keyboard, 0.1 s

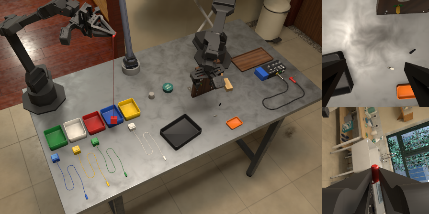R -145 657 847, 88 23 -42, 8 -93 -36, 7. L 226 1039 976, -1 100 5, 93 -1 38, 66. Camera 1208, 2 77 63, 100 -3 0

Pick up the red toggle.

R> d20 f2 s2 k1 q1 l2 x7
